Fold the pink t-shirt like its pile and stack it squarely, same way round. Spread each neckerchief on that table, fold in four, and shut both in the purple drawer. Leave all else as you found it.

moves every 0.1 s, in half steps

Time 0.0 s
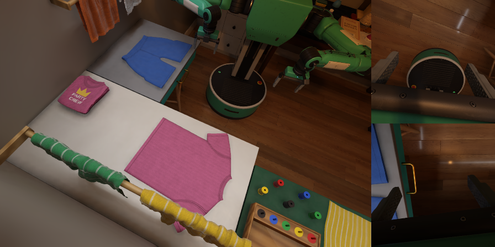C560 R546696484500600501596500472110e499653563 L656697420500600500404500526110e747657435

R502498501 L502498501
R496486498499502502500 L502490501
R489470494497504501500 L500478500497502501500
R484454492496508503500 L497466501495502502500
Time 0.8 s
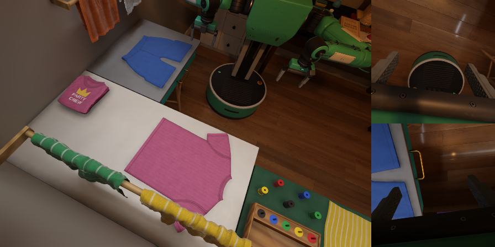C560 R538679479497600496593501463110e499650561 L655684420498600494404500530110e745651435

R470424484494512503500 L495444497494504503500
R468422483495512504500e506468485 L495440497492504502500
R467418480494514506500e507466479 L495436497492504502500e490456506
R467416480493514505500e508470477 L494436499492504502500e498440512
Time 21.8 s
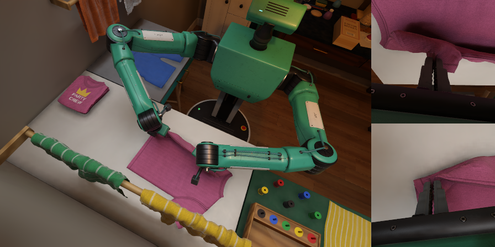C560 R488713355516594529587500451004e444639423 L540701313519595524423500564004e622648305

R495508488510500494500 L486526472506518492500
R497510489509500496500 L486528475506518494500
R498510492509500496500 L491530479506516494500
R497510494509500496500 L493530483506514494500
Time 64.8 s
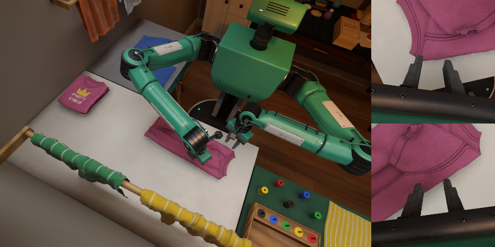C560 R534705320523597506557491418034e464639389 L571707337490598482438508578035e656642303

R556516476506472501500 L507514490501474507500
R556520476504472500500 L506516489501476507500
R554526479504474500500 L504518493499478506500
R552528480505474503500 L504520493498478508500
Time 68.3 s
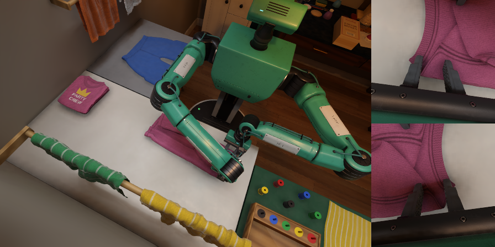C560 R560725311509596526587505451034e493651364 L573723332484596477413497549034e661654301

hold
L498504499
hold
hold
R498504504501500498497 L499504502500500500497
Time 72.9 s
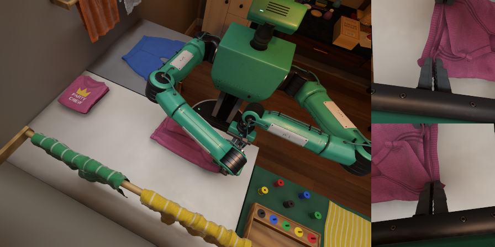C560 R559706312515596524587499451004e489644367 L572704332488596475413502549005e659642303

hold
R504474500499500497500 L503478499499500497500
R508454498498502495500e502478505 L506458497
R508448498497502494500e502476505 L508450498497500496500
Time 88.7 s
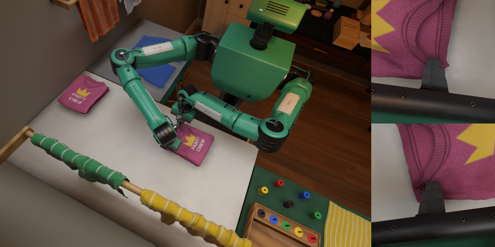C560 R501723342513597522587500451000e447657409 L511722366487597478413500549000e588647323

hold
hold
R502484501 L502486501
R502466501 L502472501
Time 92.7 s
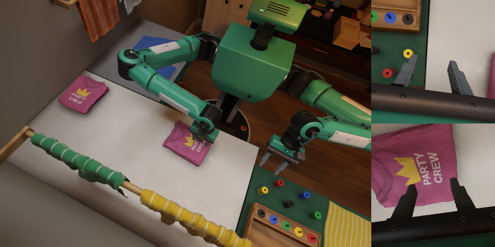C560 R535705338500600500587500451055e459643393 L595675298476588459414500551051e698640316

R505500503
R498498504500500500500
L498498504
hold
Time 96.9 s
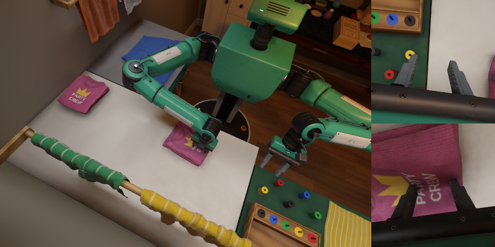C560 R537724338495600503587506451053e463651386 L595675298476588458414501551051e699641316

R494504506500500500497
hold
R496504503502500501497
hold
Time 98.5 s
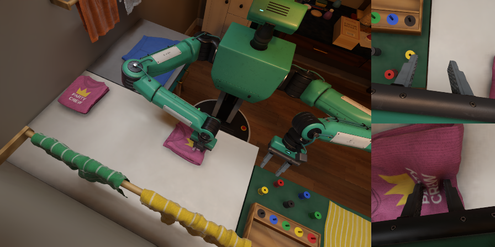C560 R535724339495600502587506451035e462651387 L595675298476588458414501551051e699641316

R498504504500500500497
hold
R495504504500500500497
R493504505
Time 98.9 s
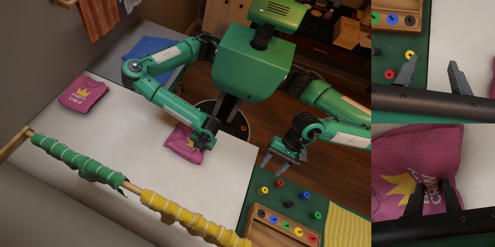C560 R535724339495600503587506451030e462651388 L595675298476588458414501551051e699641316

R495504504500500500497
hold
R498504504500500500497
hold
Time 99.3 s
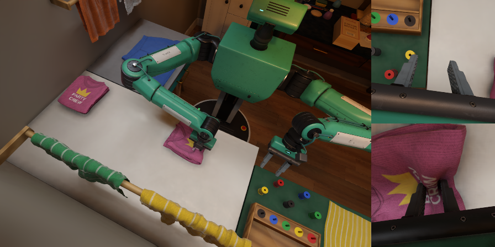C560 R535724339495600503587506451025e461651388 L595675298476588458414501551051e699641316

R497504501500500500497
R495504504
R492504507500500500497
hold
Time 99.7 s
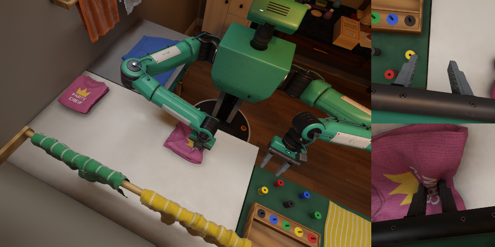C560 R534724340495600503587506451021e461651389 L595675298476588458414501551051e699641316

R495504504500500500497
hold
R496504503500500500497
hold
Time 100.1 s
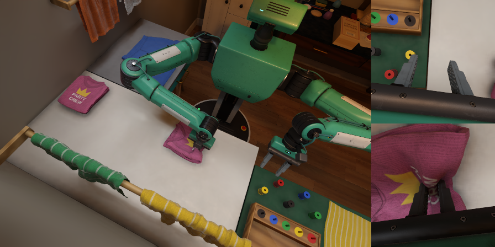C560 R534724340495600503587506451018e460651389 L595675298476588458414501551051e699641316

R498504504500500500497
hold
R498504504500500500497
hold
R498506504500500500497
R499498502
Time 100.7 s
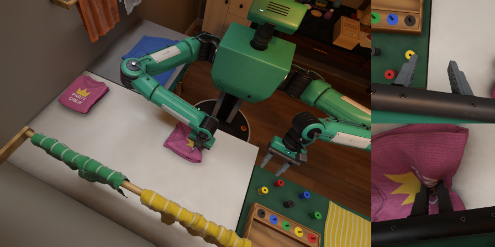C560 R534724340495600502587506451014e460651389 L595675298476588458414501551051e699641316

R498490504502500501497
R495484504502500501497
R495476504500500500497
R497468505
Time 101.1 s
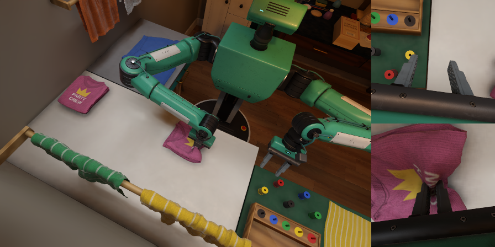C560 R533720340495600503587506451011e460650390 L595675298476588458414501551051e699641316

R494464506501500503497
R492460507
R492458507
R491458509502500501500
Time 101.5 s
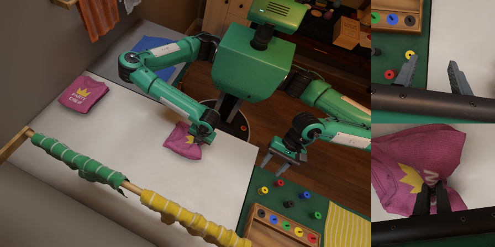C560 R531711341494600504587507451010e459645392 L595675298476588458414501551051e699641316

R488456510
R486456509501500503500
R482456513501500503500
R475454516503500504500e490472524
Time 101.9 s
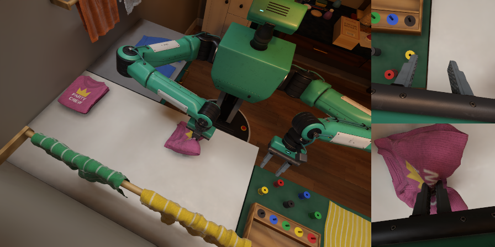C560 R529703343492600505587509451010e458641395 L595675298476588458414501551051e699641316

R470454518
R467452519501500503500
R465452520501500503500
R465452522503500504500
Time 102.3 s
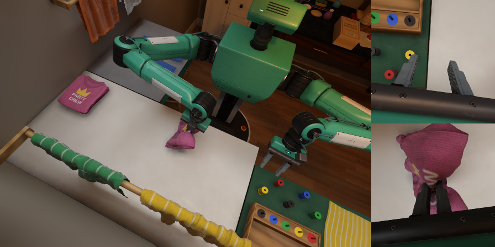C560 R521693347490599506587511451010e455636402 L595675298476588458414501551051e699641316

R465452522
R466452521501500503500
R464454521
R464454521501500503500e488482535
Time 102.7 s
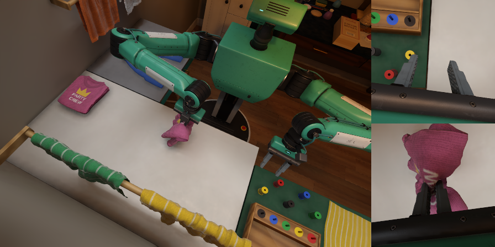C560 R513682351489599506586513451010e451633410 L595675298476588458414501551051e699641316

R464454521e490482536
R464456521501500503500e491486534
R465460522e492482536
R466460521502500501500e495472538
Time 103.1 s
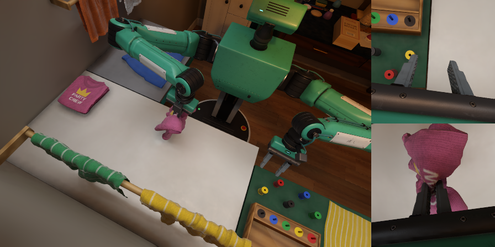C560 R506674355487599507586514452010e449628418 L595675298476588458414501551051e699641316

R479472514e500476525
R493490505
hold
hold
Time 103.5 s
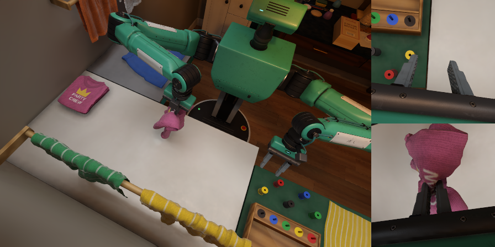C560 R503670356487599507586515452010e449625422 L595675298476588458414501551051e699641316

hold
hold
hold
R501498503
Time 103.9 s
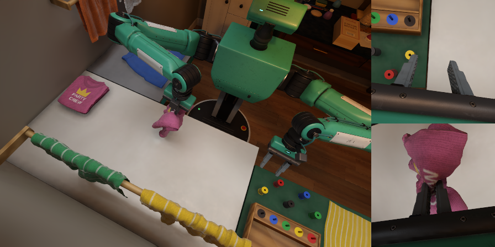C560 R503670357487599507586515452010e449625422 L595675298476588458414501551051e699641316

hold
hold
hold
hold
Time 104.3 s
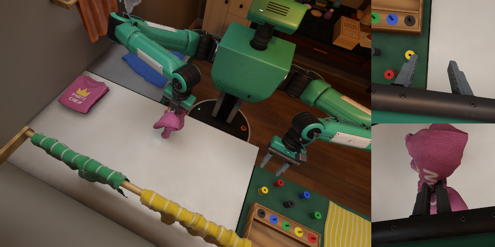C560 R503670357487599507586515452010e449625422 L595675298476588458414501551051e699641316

hold
hold
hold
hold
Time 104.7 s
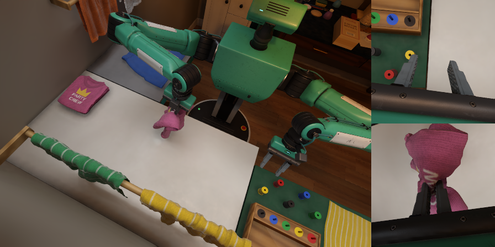C560 R503670357487599507586515452010e449625422 L595675298476588458414501551051e699641316

hold
hold
hold
hold
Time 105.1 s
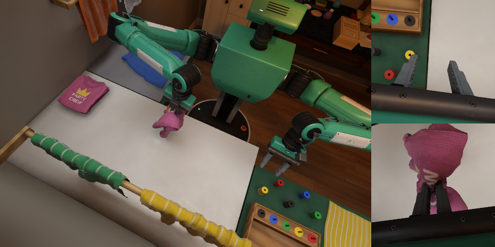C560 R503670357487599507586515452010e449625422 L595675298476588458414501551051e699641316

R493498505499508502500
R485498510501514503500
R481498515502518501500
R478498516500520500500
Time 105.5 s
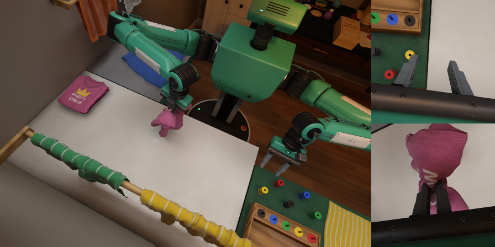C560 R500670358487599509580516443010e448626424 L595675298476588458414501551051e699641316

R476496515500522500500
R475496516500526500500
R474498518502528501500 L501498503
R471498521501528503500e493500526
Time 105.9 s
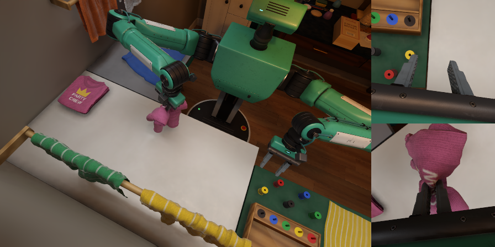C560 R494670362489599512568517428010e446627429 L595675298476588458414501551051e699641316

R469496520499528502500e493500530
R469496520500530500500
R468498522502532501500
R466496521502532501500
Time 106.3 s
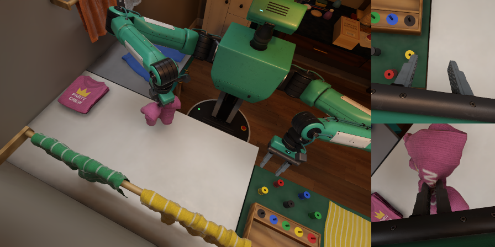C560 R487670366491598515549517415010e444628436 L595675298476588458414501551051e699641316

R466496521502532501500
R465496522502534501500
R467498523500534500500
R467498523500532500500
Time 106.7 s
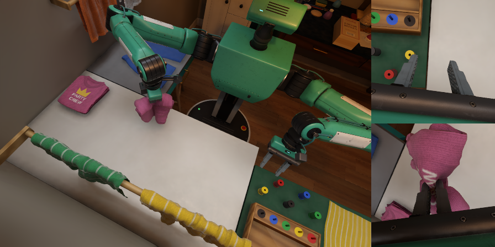C560 R479670370496598517526518405010e442631443 L594675298476588458414501551051e699641316

R466496521502532501500e495506527
R466496521502534501500e497502528
R468496522501532503500
R469498520501530503500
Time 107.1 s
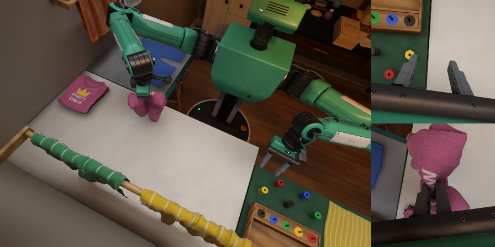C560 R472669375499598519503519402010e441632450 L594675298476588458414501551051e699641316

R470498518500530500500
R472496519501528498500
R474496520502526501500
R475498516502526501500
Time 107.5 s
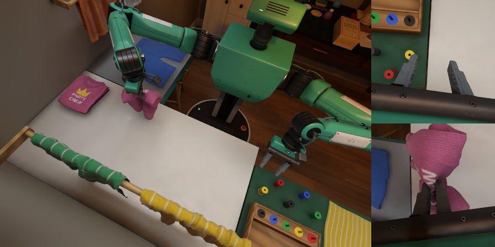C560 R466669378503598520484520403010e440635455 L594675298476588458414501551051e699641316

R478498516500524500500
R479496514500522500500
R482496513500518500500
R484496512500516500500
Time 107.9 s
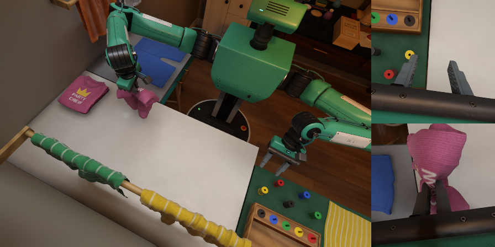C560 R460669381507598519467520408010e440637459 L594675298476588458414501551051e699641316

R492498507
hold
R502498501
hold
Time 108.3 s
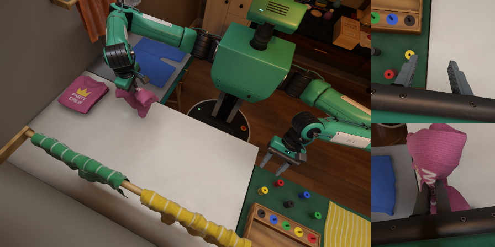C560 R460669382507598519465520409010e439638460 L594675298476588458414501551051e699641316

hold
hold
hold
R504496502
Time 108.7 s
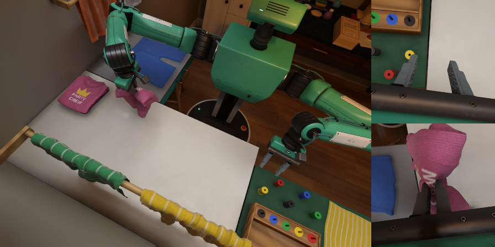C560 R460669382507598519465520409010e439638460 L594675298476588458414501551051e699641316

hold
hold
hold
hold
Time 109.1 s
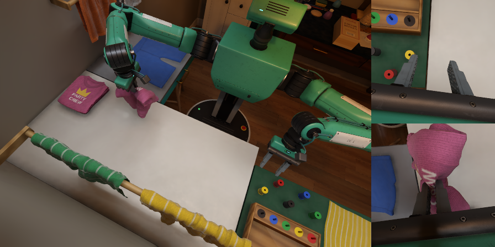C560 R460669382507598519465520409010e439638460 L594675298476588458414501551051e699641316

hold
hold
R502498501
hold
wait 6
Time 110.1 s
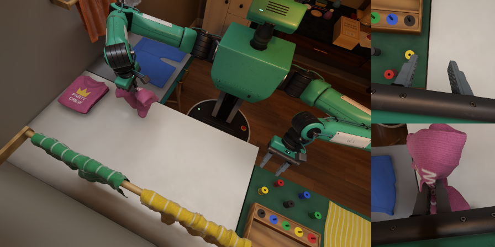C560 R460669382507598519465520409010e439638460 L594675298476588458414501551051e699641316

R502500501e501490498 L502500501
Re500486500
Re500484500 Le501492498
Re498484499 Le501488498
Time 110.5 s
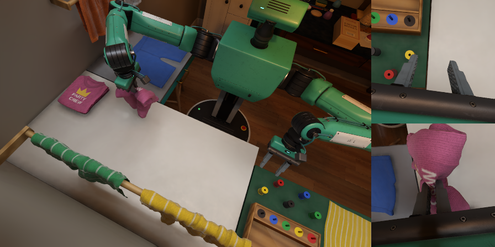C560 R460669381507598519465520409010e440636460 L594675298476588458414501551051e699639316

Re497482501 Le501484498
Re497478501 Le502482496
Re497476501 L501500503e500480496
Re497474501 Le500478496
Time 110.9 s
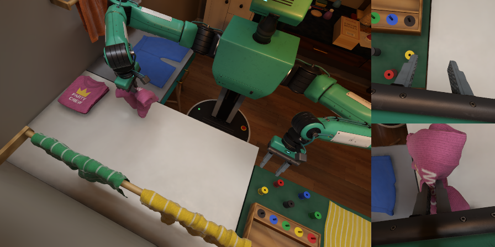C560 R460669381507598519465520409010e439631461 L594675298476588458414501551051e700635316

Re497474501 Le502480496
Re498474499 Le502480496
Re496474498 Le501480498
Re496474498 Le499480497
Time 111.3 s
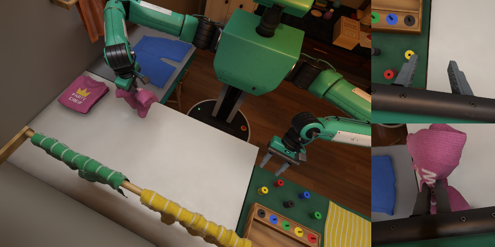C560 R460669381507598519465520409010e439626462 L594675298476588458414501551051e700630315

Re496472498 Le499480497
Re497470496 Le499478497
R502498501e497470496 L503498504e499476497
Re497470496 Le499476497
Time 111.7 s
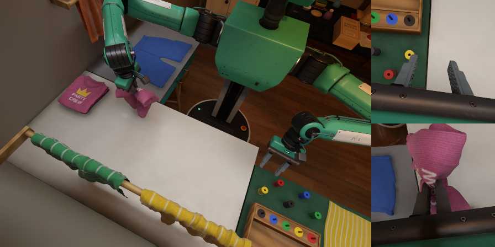C560 R460669381507598519465521409010e438619462 L594675298476588458414501551051e700625315

Re497474496 Le499480497
R502496501e499480497 L502498501e499486497
Re500486496 Le498492499
Re500492496 L502496501e498494499
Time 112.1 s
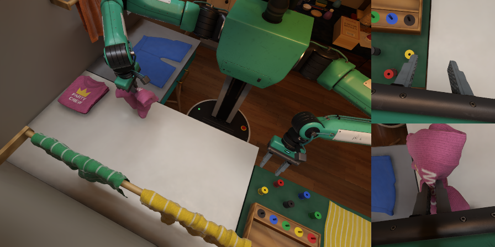C560 R460669382507598519465521409010e438615462 L594675298476588458414501551051e700622314

hold
hold
hold
hold
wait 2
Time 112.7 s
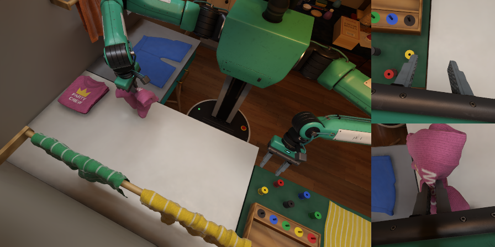C560 R460669381507598519465520409010e438615463 L594675298476588458414501551051e700622314

hold
hold
Re501488494
Re504472497
Re507462495
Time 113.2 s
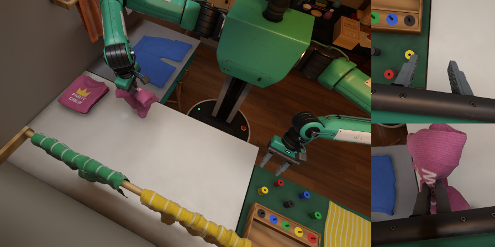C560 R460669382507598519465520409010e438612463 L594675298476588458414501551051e700621314

Re508460498
Re510458494
Re511454492
Re514452491
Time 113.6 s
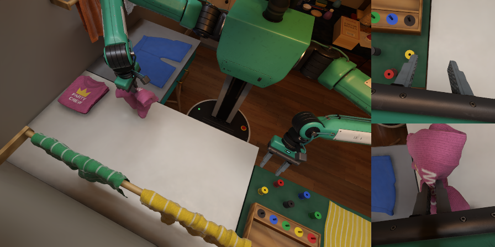C560 R460669381507598519465520409010e440603462 L594674298476588458414501551051e700621314

Re515450492
Re517450489
hold
Re505486491
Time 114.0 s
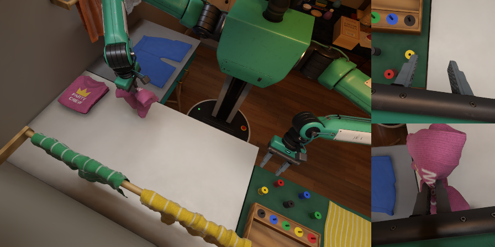C560 R460669381507598519465520409010e443594461 L595675298476588458414501551051e700621314

hold
hold
hold
R492498511500502500500e494518506
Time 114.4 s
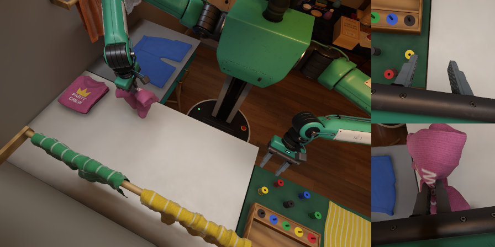C560 R460669382507598519465520409010e444594461 L594675298476588458414501551051e700621314

R480498521e489538521
R470498527500504500500e487550529
R464498533e489550533
R461498536503504499500e490554536
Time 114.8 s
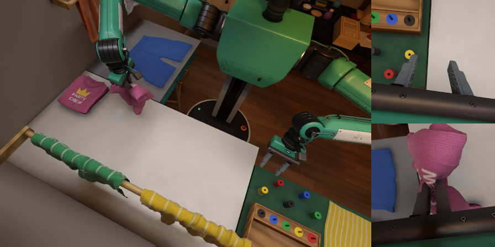C560 R454669387508598519463521409010e441604469 L594675298476588458414501551051e700621314

R457496538e492558536
R453498541502504501500e495558538
R450498543500504500500e499556536
R447498544500504500500e502550535
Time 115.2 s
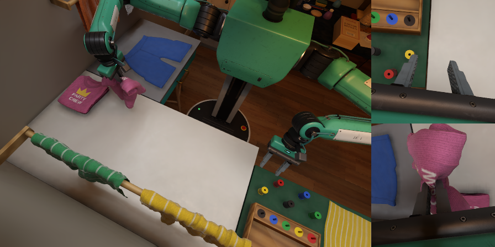C560 R441669396509598520460522411010e440617478 L594675298476588458414501551051e700621314

R444498545502504501500
R443498547
R441496548
R441496548500502500500
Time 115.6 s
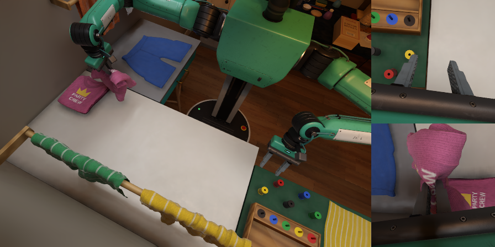C560 R430669405509598520459522411010e442625486 L594675298476588458414501551051e700621314

R445498543
R467498528
R490498510
hold
